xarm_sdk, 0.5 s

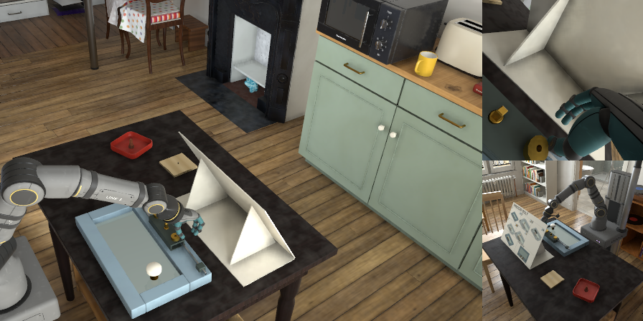R 548 -132 814, 0 0 -100, 100 -2 0, 27, tips 11 24 103, 20 64 105, 5 64 105. Base. Camera 5 -1025 1851, 50 63 -59, 81 -58 8
arm.set_servo_cartesian([547.8, -132.3, 813.9, 179.9, 0.1, 88.9])
arm.set_gripper_position(284)
arm.move_thumb(11.4, 24.1, 103.1)
arm.move_index(19.6, 63.7, 105.5)
arm.move_middle(5.2, 63.5, 105.0)
base.move(0.0, 0.0, 0.0)

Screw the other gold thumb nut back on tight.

arm.set_servo_cartesian([521.8, -133.7, 825.9, 179.9, 0.1, 91.0])
arm.set_gripper_position(418)
arm.move_thumb(10.9, 10.5, 104.5)
arm.move_index(19.6, 64.1, 105.5)
arm.move_middle(5.1, 63.3, 104.9)
base.move(-0.1, -0.1, 0.0)
